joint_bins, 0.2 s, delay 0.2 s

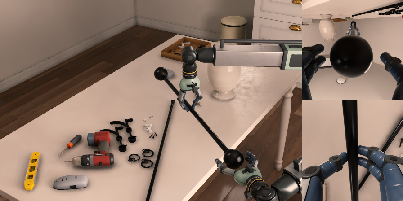R joints 10 93 254 2 -94 -17, 713 -275 121, 0 3 -100, 99 13 0, 12, tips 0 -15 145, 12 15 146, -12 14 147. L joints 22 76 228 81 -104 161, 661 160 147, 11 -99 -9, 99 10 6, 98, tips 0 58 145, 12 -57 146, -12 -57 146. Torso joints 579. Camera 1117 1374 1127, -12 -86 -50, -99 16 -4

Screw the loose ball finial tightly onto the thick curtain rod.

128 128 128 128 128 128 0 128 127 129 128 128 127 128 128 127 128 128 128 128 128 128 199 128 128 128 128 128 128 128 128 128 128
